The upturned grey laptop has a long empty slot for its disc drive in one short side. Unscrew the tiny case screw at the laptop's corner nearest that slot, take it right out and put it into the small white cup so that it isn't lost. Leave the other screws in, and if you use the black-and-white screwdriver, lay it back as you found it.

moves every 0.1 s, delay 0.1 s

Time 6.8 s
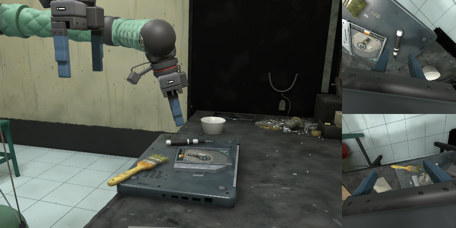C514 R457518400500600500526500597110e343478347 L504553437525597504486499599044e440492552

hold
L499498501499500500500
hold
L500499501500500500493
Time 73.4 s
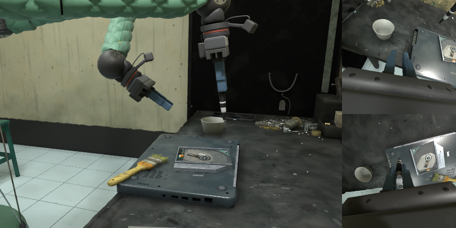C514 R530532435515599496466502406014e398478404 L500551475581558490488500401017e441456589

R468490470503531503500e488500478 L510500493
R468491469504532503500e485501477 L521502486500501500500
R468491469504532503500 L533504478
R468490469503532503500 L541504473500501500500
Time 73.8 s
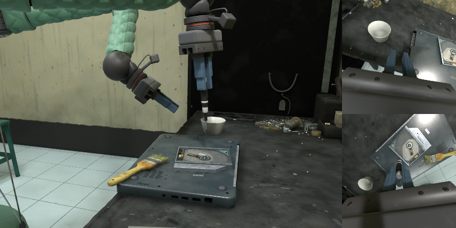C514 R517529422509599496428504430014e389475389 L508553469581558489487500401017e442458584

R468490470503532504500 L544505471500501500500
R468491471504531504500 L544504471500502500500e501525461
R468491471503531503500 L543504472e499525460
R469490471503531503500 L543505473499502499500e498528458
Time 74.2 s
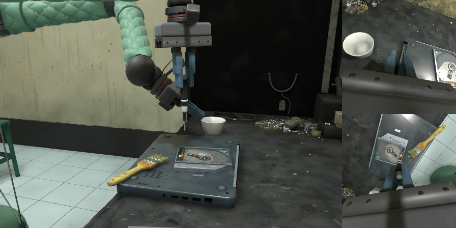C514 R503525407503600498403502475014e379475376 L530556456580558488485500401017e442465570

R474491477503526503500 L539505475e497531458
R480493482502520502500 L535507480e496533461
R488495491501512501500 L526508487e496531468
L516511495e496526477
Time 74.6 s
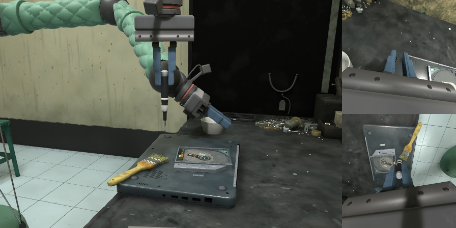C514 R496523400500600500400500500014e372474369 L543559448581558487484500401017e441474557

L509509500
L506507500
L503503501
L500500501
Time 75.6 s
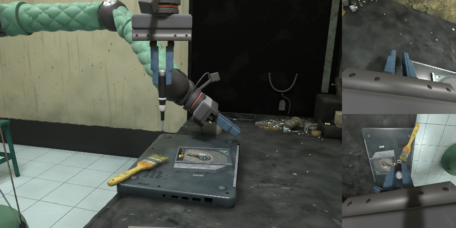C514 R496523400500600501400500500014e372474369 L546563448581558487484500401017e441477555

R500498503 L499498503
hold
hold
L499498501
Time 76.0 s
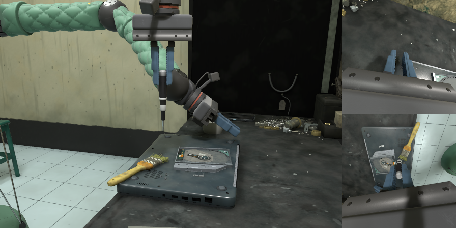C514 R497523401500600500400500500014e373474369 L546563448581558487484500401017e441477555

L499498500500503500500
L498500500500508500500
L498502500500512500500
L498502499500514500500
L498502499500513500500
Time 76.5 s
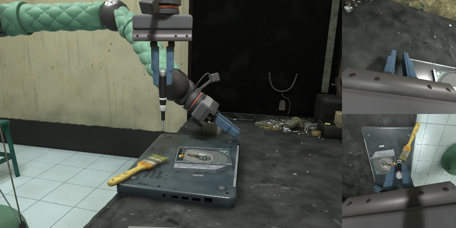C514 R497523401500600500400500500014e373474369 L546564447578558477472500404017e442477560

R499498501 L499503500
L498503500
L498501500
hold
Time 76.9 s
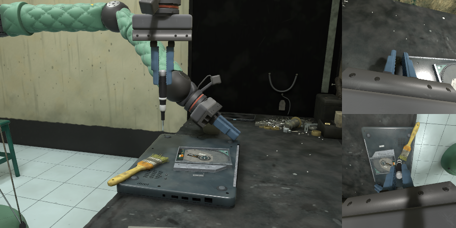C514 R496523401500600500400500500014e373474369 L545565447576558470464500407017e442478561

hold
hold
L499497502
L499496502
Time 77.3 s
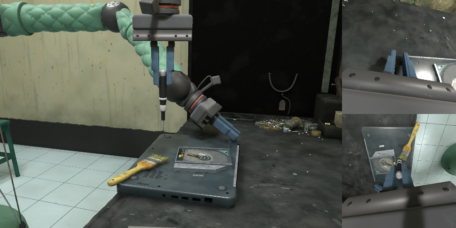C514 R497523401500600500400500500014e373474369 L545566447576558470464500407017e442478562

L499498502
L499501501
hold
hold
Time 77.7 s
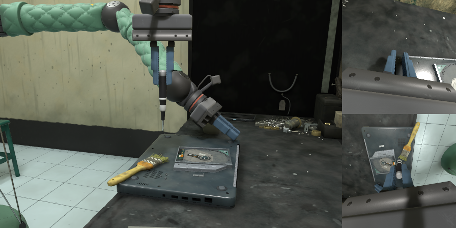C514 R496523401500600500400500500014e373474369 L546566447576558470464500407017e442478562

hold
L498499502500500500490
hold
hold
L499498501
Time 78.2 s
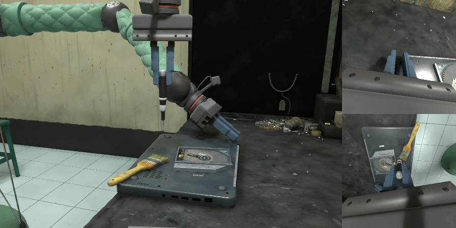C514 R496523401500600500400500500014e373474369 L545566447576558470464500407003e442478562

hold
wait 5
L499499502500500500497
hold
hold
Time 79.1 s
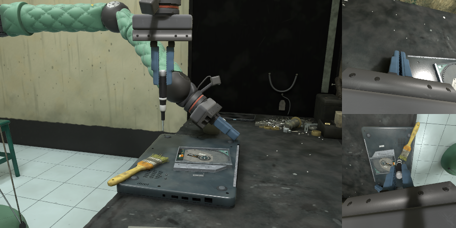C514 R497523401500600500400500500014e373474369 L545566447576558470464500407000e442478562

L499498501
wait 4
L499497501
hold
L499496502
hold
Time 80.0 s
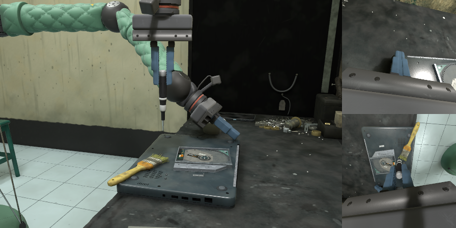C514 R497523401500600500400500500014e373474369 L545565447576558470464500407000e442478562

L499496502
L499496501
L499495501
L499495501
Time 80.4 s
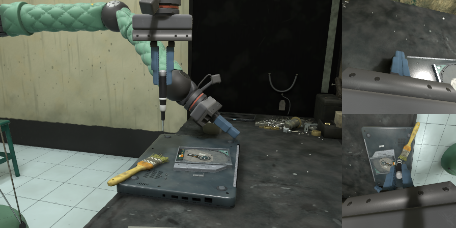C514 R497523401500600500400500500014e373474369 L546564447576558470464500407000e442477562

L499494501
L499494502
hold
hold
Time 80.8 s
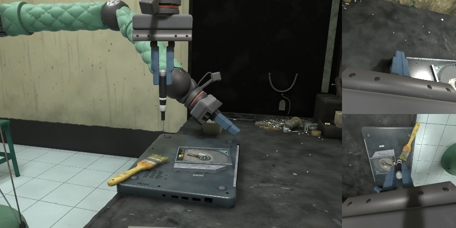C514 R497523401500600501400500500014e373474369 L545563447576558470464500407000e442476562

L499498501
hold
L499498501500500500515
L499500502500496500500
L499502502499493500500
L498504501
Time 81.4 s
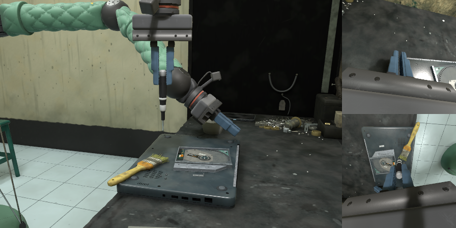C514 R496523401500600500400500500014e373474369 L546563447577558474468500405015e442477561

L498503501500498500500
hold
L499500501
hold
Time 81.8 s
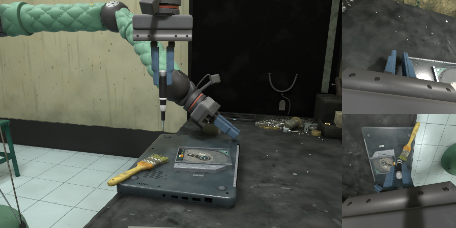C514 R496523401500600500400500500014e373474369 L546565447578558475470500405015e442478560

hold
hold
L499499501
L499501501
L499503501
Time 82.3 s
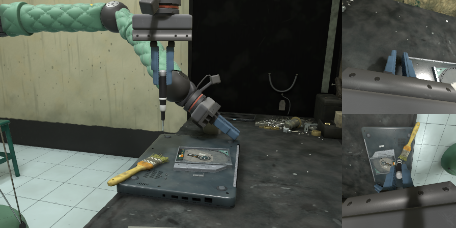C514 R496523401500600500400500500014e373474369 L545565447578558475470500405015e442478560

L499503502
L499501502
hold
hold
L500497501
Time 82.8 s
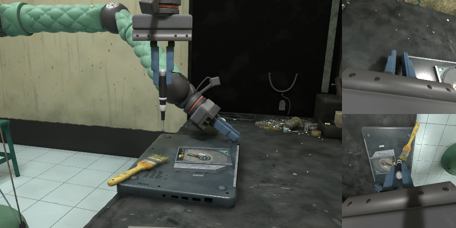C514 R496523401500600500400500500014e373474369 L545566447578558475470500405015e442479560

L500496501
L500498501
L499500501
L499501501
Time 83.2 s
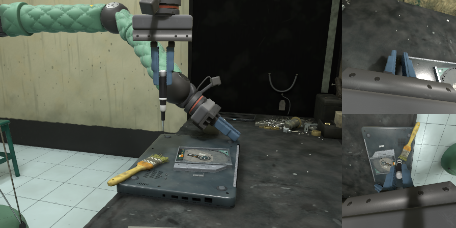C514 R497523401500600500400500500014e373474369 L546566447578558475470500405015e442479559

hold
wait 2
L499500501500500500492
hold
hold
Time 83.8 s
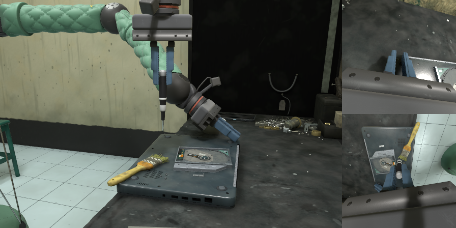C514 R497523401500600500400500500014e373475369 L546566447578557475470500405004e442480559

hold
hold
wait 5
L499500502500500500497
hold
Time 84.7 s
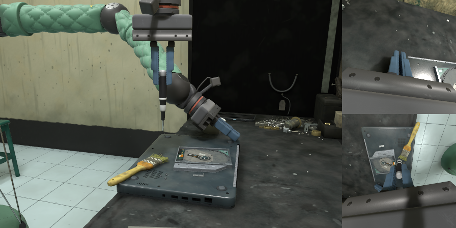C514 R497523401500600500400500500014e373475369 L546566447578557475470500405004e442480559

hold
hold
L498500501
hold
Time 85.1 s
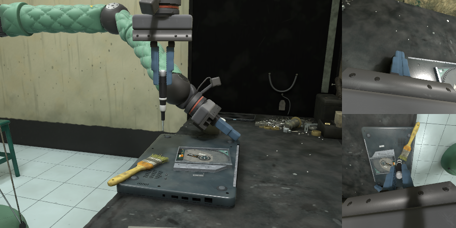C514 R497523401500600500400500500014e373475369 L546566447578557475470500405000e442480559

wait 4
L498499501e497507489
L498498501
L498497501
L498497502
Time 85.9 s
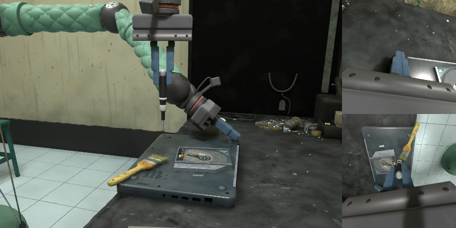C514 R496523401500600501400500500014e373474369 L546566447578557475470500405000e442479559

L499496502
L499495502
L499495501
L499495501
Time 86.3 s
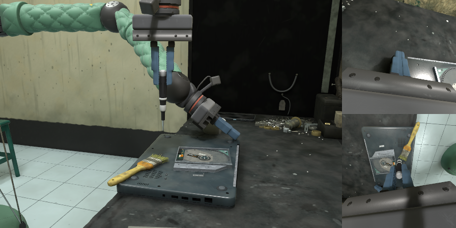C514 R497523401500600500400500500014e373474369 L546565447578557475470500405000e442478559

L499495501
L499494502
hold
L499497501
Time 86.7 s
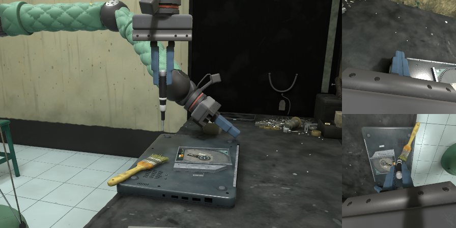C514 R497523401500600501400500500014e373474369 L546564447578557475470500405000e442477560

hold
hold
L498500502500500500515
L498502502
